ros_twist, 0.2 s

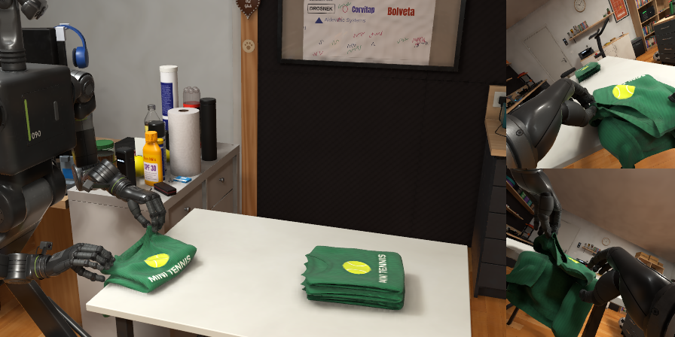R 299 -120 816, 83 28 -48, 50 0 87, 49, tips 15 15 125, 21 79 125, 4 79 125, -13 79 122, -28 82 109. L 358 32 874, 45 -22 -86, -88 4 -47, 0, tips 18 -48 121, 22 -59 126, 5 -54 124, -13 -51 122, -27 -53 110. Base. Camera 1073 -1231 1531, -30 90 -32, 95 32 0

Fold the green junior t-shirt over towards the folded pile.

right_twist: {linear: {x: 0.040, y: 0.011, z: 0.045}, angular: {x: 0.00, y: 0.00, z: 0.00}}
right_gripper: {position: 0.049}
right_thumb: {thumb_x: 0.000, thumb_y: 0.000, thumb_z: 0.000}
right_index: {index_x: 0.000, index_y: 0.000, index_z: 0.000}
right_middle: {middle_x: 0.000, middle_y: 0.000, middle_z: 0.000}
right_ring: {ring_x: 0.000, ring_y: 0.000, ring_z: 0.000}
right_little: {little_x: 0.000, little_y: 0.000, little_z: 0.000}
left_twist: {linear: {x: 0.000, y: 0.000, z: 0.000}, angular: {x: 0.00, y: 0.00, z: 0.00}}
left_gripper: {position: 0.000}
left_thumb: {thumb_x: 0.000, thumb_y: 0.000, thumb_z: 0.000}
left_index: {index_x: 0.000, index_y: 0.000, index_z: 0.000}
left_middle: {middle_x: 0.000, middle_y: 0.000, middle_z: 0.000}
left_ring: {ring_x: 0.000, ring_y: 0.000, ring_z: 0.000}
left_little: {little_x: 0.000, little_y: 0.000, little_z: 0.000}
cmd_vel: {linear: {x: 0.000, y: 0.000}, angular: {z: 0.00}}
